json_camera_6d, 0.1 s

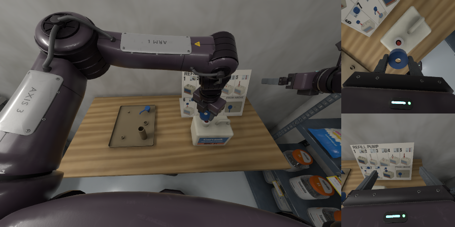R 418 -129 448, -10 -28 96, 99 -9 8, 110. L 152 2 507, 16 50 85, 66 59 -47, 50. Base. Camera 1512, 0 -62 -78
{"right": {"position": [0.418, -0.129, 0.448], "rotation": [-0.069, -0.956, -0.285, 0.993, -0.095, 0.076], "gripper": 0.110}, "left": {"position": [0.152, 0.002, 0.507], "rotation": [0.732, -0.637, 0.242, 0.663, 0.585, -0.467], "gripper": 0.050}, "base": [0.000, 0.000, 0.000]}

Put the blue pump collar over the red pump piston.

{"right": {"position": [0.418, -0.129, 0.448], "rotation": [-0.070, -0.956, -0.285, 0.993, -0.095, 0.076], "gripper": 0.110}, "left": {"position": [0.164, -0.006, 0.516], "rotation": [0.732, -0.636, 0.243, 0.663, 0.586, -0.465], "gripper": 0.040}, "base": [0.000, 0.000, 0.000]}
